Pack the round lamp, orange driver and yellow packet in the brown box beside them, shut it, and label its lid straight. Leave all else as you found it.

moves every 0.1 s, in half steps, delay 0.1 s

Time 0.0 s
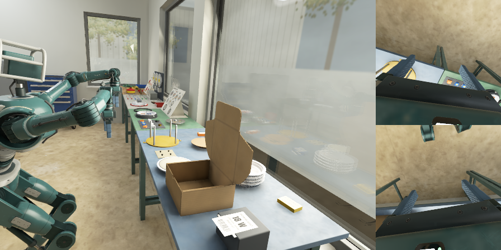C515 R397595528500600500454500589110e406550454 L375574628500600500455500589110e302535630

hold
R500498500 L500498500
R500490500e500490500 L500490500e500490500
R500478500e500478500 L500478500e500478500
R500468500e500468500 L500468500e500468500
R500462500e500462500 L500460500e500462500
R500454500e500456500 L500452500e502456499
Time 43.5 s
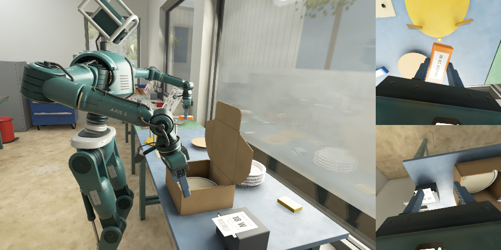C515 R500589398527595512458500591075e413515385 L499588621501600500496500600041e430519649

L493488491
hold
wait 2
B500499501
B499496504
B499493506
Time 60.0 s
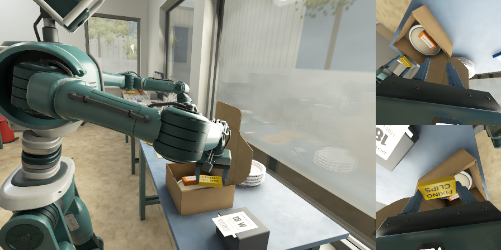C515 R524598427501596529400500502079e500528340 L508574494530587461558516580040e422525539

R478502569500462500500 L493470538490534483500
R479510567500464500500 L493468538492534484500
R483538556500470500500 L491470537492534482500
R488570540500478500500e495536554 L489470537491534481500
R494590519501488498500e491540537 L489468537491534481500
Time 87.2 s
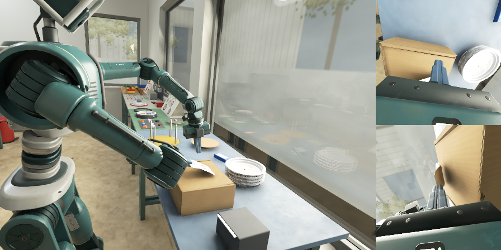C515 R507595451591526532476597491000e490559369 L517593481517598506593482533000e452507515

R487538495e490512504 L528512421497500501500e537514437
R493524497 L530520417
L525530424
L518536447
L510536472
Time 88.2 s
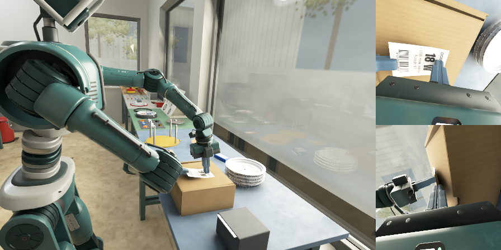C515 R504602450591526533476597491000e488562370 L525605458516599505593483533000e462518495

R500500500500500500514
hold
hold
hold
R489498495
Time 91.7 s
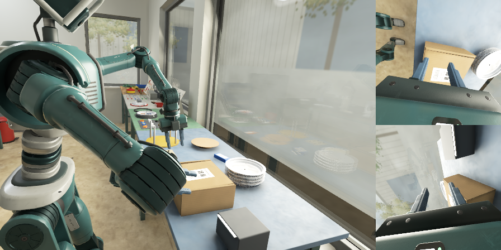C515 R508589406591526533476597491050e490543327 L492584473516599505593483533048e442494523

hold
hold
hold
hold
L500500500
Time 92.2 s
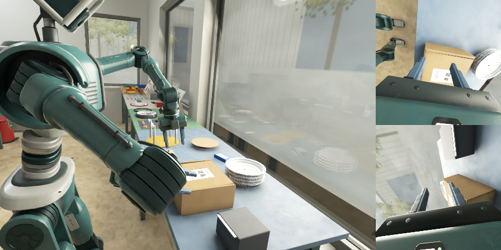C515 R508589406591526533476597491050e490543328 L491584474516599505593483533060e441494523

hold
hold
hold
hold
hold
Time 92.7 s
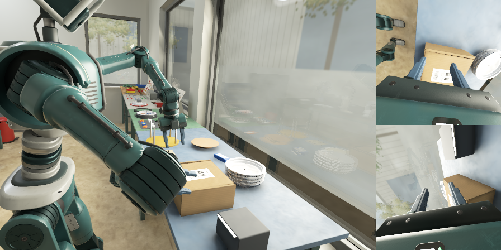C515 R508589406591526533476597491050e490543328 L491584474516599505593483533060e441494523

done
